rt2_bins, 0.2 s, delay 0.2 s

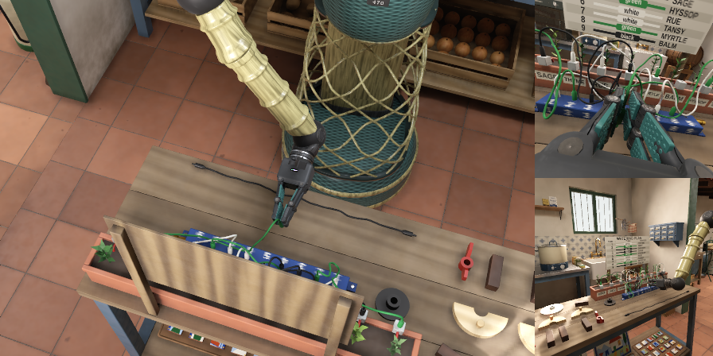R 821 -161 912, 97 -15 -22, -18 -98 -11, 11. Base. Camera 1556 -59 2308, -51 -10 -85, -18 98 0

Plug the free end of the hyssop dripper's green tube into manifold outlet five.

0 153 122 122 120 121 130 255 128 128 128
